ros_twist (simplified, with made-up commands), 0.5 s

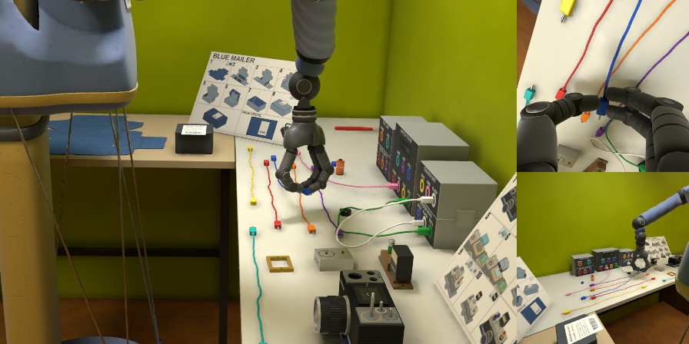R 567 -320 66, 1 -11 -99, 94 34 -2, 7, tips 0 -16 158, 15 12 159, -15 16 160. Base. Camera 90 -1874 640, 21 93 -31, 98 -22 3

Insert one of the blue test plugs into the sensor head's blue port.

twist: {linear: {x: 0.038, y: -0.180, z: 0.120}, angular: {x: -0.06, y: 0.12, z: 0.96}}
gripper: {position: 0.000}
thumb: {thumb_x: 0.000, thumb_y: 0.000, thumb_z: 0.000}
index: {index_x: 0.000, index_y: 0.000, index_z: 0.000}
middle: {middle_x: 0.000, middle_y: 0.000, middle_z: 0.000}
cmd_vel: {linear: {x: 0.000, y: 0.000}, angular: {z: 0.000}}
